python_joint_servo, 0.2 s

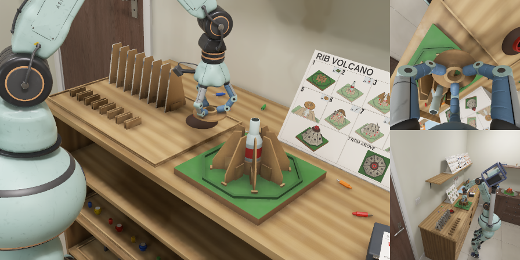R joints 24 21 111 5 42 -40, 404 -182 967, 0 1 -100, 98 21 0, 34, tips 0 -26 132, 21 12 132, -21 12 132. Torso joints 287. Base. Camera -461 -985 1567, 62 62 -49, 71 -70 3
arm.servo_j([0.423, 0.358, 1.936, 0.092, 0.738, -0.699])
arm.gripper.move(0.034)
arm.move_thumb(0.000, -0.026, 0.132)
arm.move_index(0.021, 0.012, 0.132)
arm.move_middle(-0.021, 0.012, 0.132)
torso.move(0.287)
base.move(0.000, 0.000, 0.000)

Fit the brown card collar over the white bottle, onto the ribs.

arm.servo_j([0.504, 0.401, 1.779, 0.071, 0.860, -0.758])
arm.gripper.move(0.019)
arm.move_thumb(0.000, -0.021, 0.130)
arm.move_index(0.014, 0.008, 0.128)
arm.move_middle(-0.014, 0.008, 0.128)
